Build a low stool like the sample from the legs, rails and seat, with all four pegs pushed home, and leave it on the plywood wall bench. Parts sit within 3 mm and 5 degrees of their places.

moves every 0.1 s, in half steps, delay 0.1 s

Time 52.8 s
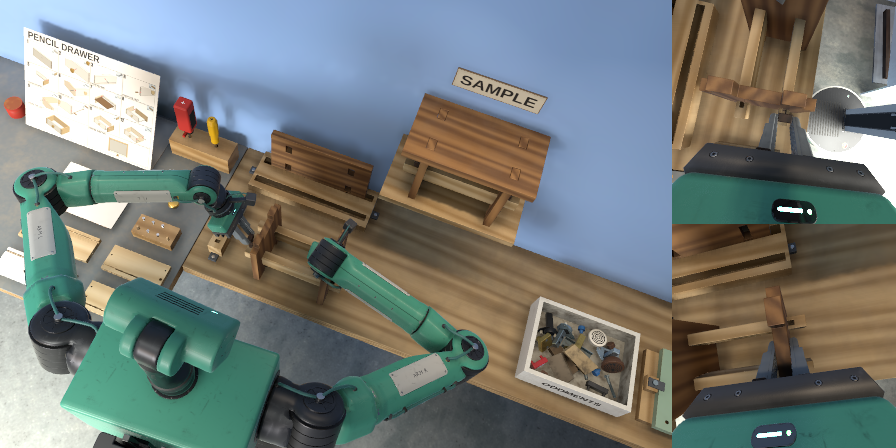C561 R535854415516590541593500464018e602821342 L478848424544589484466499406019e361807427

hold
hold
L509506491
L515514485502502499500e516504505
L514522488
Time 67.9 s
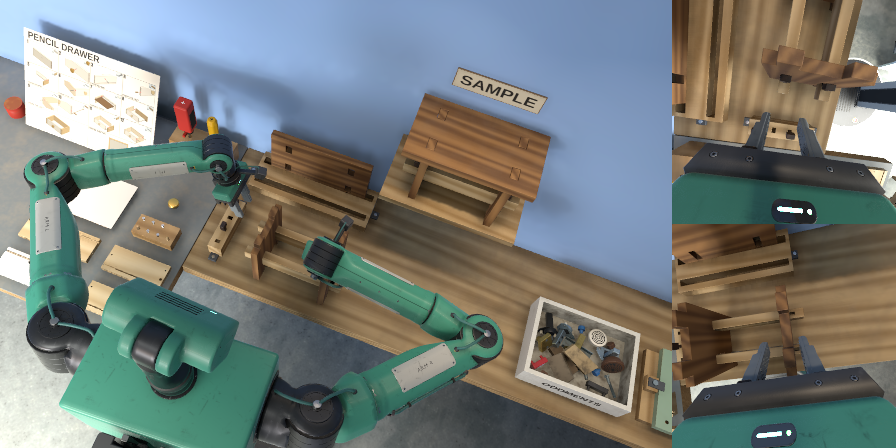C561 R531837409514590541595500467044e605803346 L474847446525596489465498406048e369797431

R447496524501468502500 L522452491479494468500
R441500529501464502500 L520448491480492467500
R439500530503462501500 L519444497480490467500
R437500531503460501500 L517440502482490466500
R438498528501460502500 L516438505482488466500
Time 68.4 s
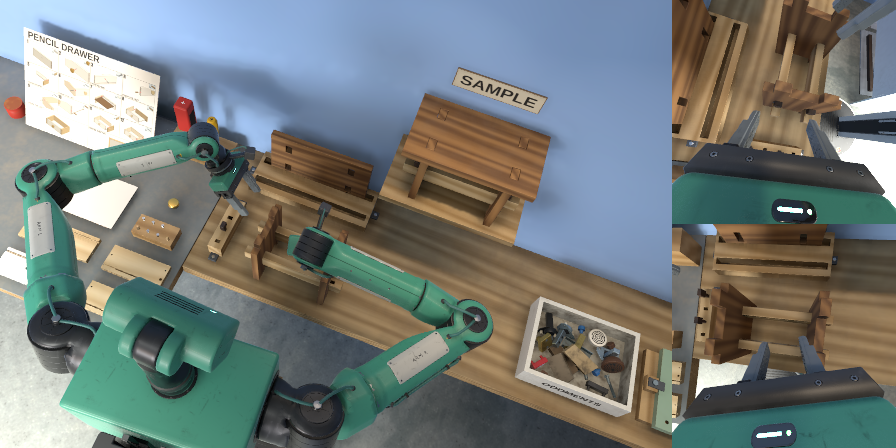C561 R517835415501590544600501495044e600803355 L479835444551582475469490405070e364802429

R438498528501460502500 L515434510484486465500
R438500528501462502500e475500534 L511432517484484465500
R438500528501462502500 L509428520485484467500e484512491
R440498527504462503500 L504428525485482467500e484510491
R440498527504460503500 L502426529485482467500
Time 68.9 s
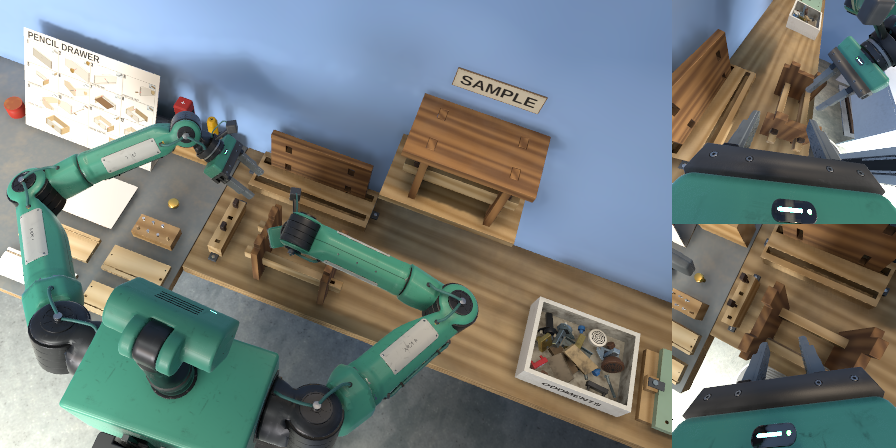C561 R501836423485590541595502530044e593804364 L483818447575559472477483404070e359806426

R440500527501460502500 L499428532486480469500
R438498528501462502500 L495426537489478470500
R440498527501462502500 L488426541489478470500
R441500525503462501500 L484426542487478471500
R441506525504460503500 L481428546487476471500
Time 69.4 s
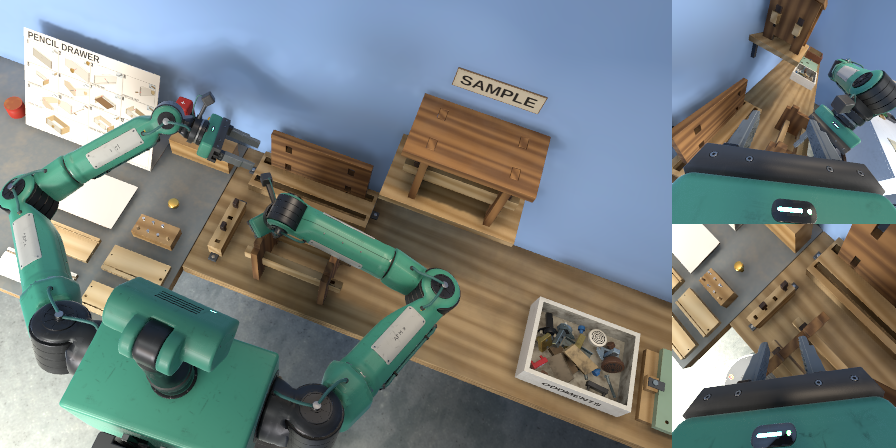C561 R485836431470589534579503561044e584805373 L482799457593533482489476403070e354809423

R442516526502460504500 L477430551488474473500
R442532526501462502500 L470432554488474473500
R442544526501462502496 L466432556488474473500
R442556524503462501500 L462436556487472475500
R449562523503464501500 L456438557488470477500
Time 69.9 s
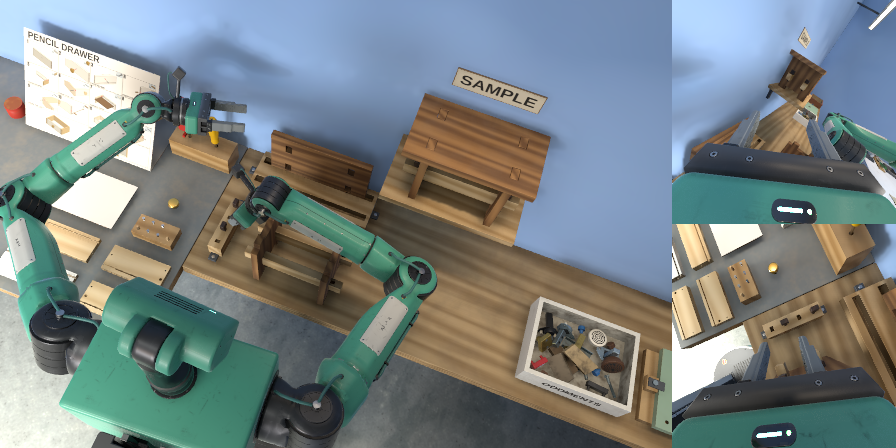C561 R470842438458588522553504585039e572809381 L475782471600508501504466406070e350811420

R463564515501474502500 L451440558486470478500
R480564509501486502500 L449446557486472478500
R492558502501494502500 L456458548488476482500
R499550498 L466470534491482487500
R501530497 L482482517494490494500
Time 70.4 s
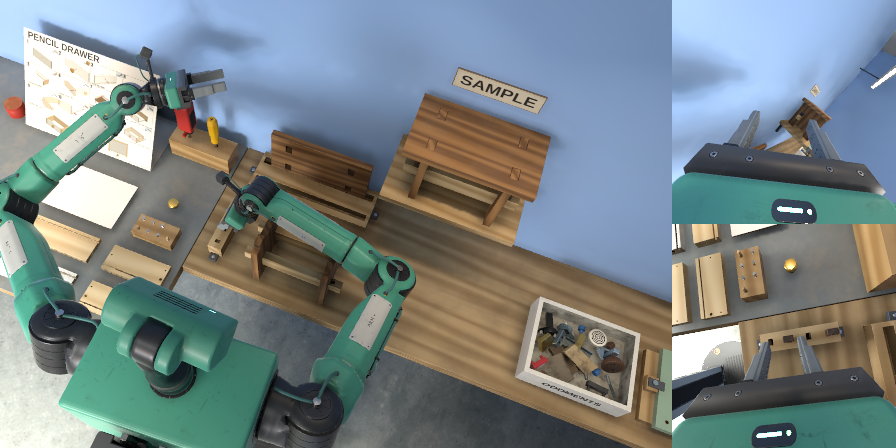C561 R461859442454588514535504594040e564817384 L463768487596490526518453414070e344808417

R504510498 L495492503499496498500
hold
L503498496
hold
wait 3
R503498496 L506498494
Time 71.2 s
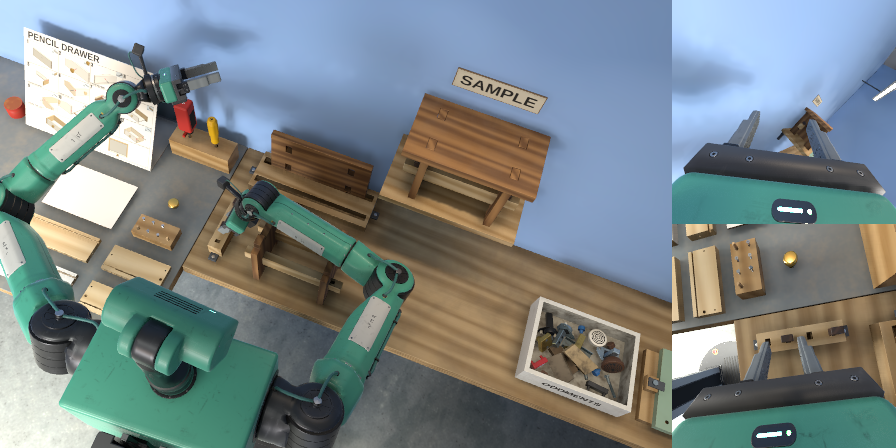C561 R461863443454588514535504594040e563819383 L461766489594488531521450416070e343807417

hold
R503498496
hold
hold
R499512503503500496500
R497528506503502494500
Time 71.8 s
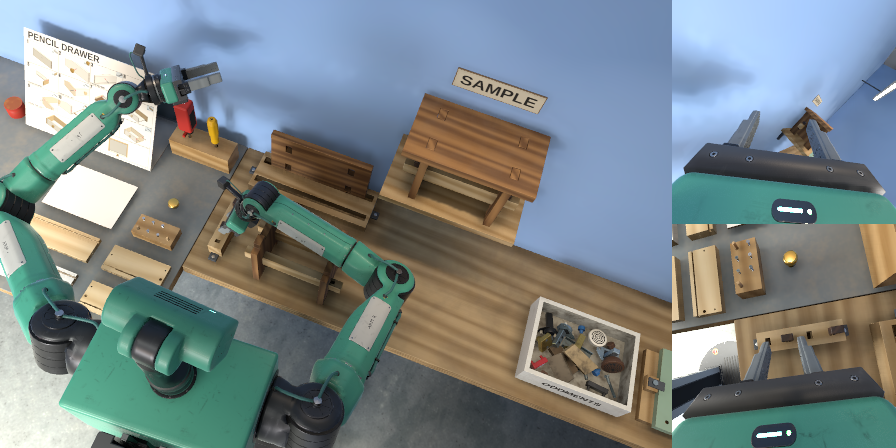C561 R461863442454588514535504594040e564819383 L461766489594488531521450416070e343807417

R497534506
R496530502
R500518500
hold
R501498497
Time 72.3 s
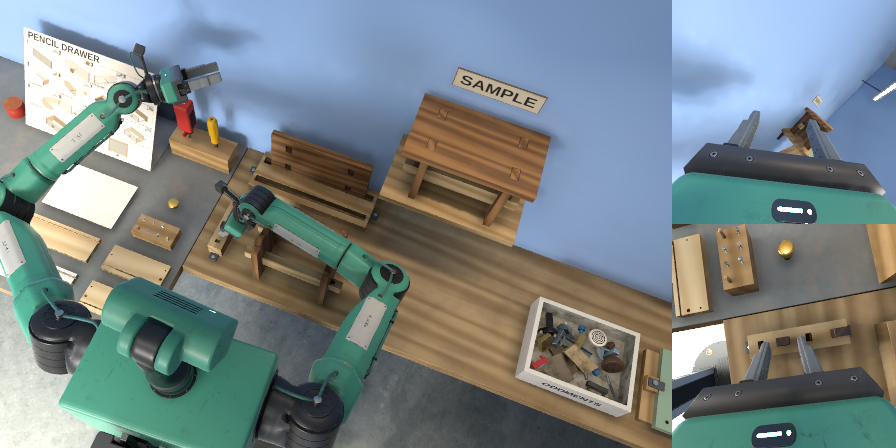C561 R460870444456589515535501594040e561822383 L461766489594488531521450416070e343807417

R500496496500500500460
hold
R501498497
hold
hold
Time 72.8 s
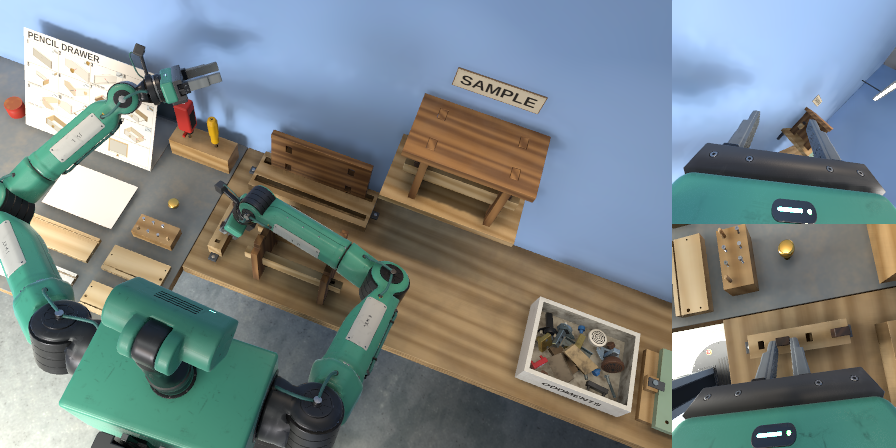C561 R460870444456589515535501594019e561822383 L461766489594488531521450416070e343807417

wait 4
R502500499
hold
hold
hold
R501476497 L495486507501494493500
R501450497 L488472520502486487500
R503432496 L479460529503480480500
R503428494 L471450536505474475500
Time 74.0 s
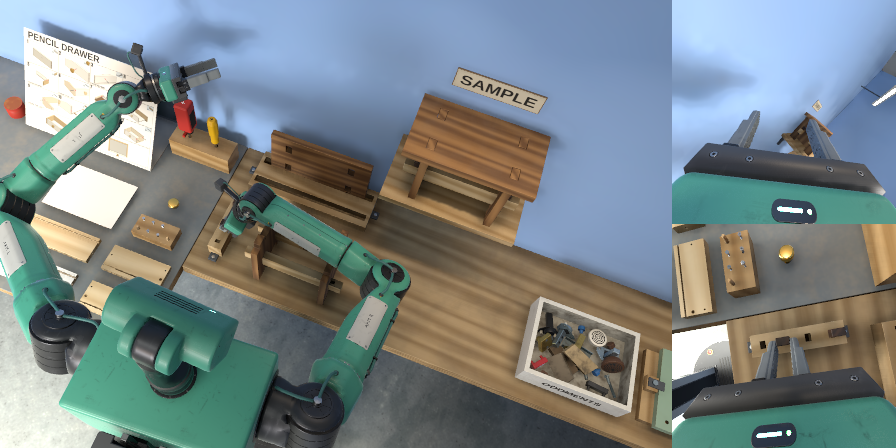C561 R460866444456589515536501593019e562820384 L460764491592484535522450417070e343808417

R508424489 L463448538506472472500
R512418489 L458450536507472474500
R517408484 L454452533507472474500
R520396483 L451452531506472472500
R531394477 L449456527506472472500
